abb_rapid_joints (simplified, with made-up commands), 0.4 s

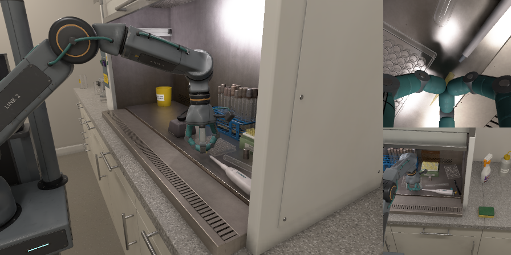R joints -78 42 69 -29 82 145, 206 582 13, 10 0 -100, 3 -100 1, 1, tips 0 -10 132, 7 5 132, -6 3 132. Torso joints 419. Camera 777 222 323, -82 47 -32, 50 87 -1
MoveAbsJ [-78.2,41.5,68.6,-29.4,81.6,145.2], v10, fine, tool0;
g_MoveTo 1.3;
Set_thumb [0.0,-10.5,132.3];
Set_index [6.5,5.3,132.1];
Set_middle [-6.3,3.1,132.1];
Set_torso [418.9];

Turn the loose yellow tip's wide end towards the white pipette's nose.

MoveAbsJ [-77.7,41.6,68.7,-28.8,81.1,146.3], v10, fine, tool0;
g_MoveTo 0.0;
Set_thumb [0.0,-7.1,130.4];
Set_index [3.5,2.3,129.7];
Set_middle [-2.9,1.9,129.5];
